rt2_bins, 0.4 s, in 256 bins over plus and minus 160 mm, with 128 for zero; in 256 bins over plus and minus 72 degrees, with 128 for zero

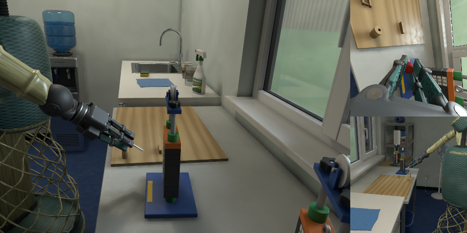R 742 -297 135, 63 48 -62, 75 -15 64, 18. Base. Camera 1065 -972 494, -23 91 -35, 97 26 4

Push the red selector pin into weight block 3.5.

0 139 103 119 148 110 114 236 128 128 128
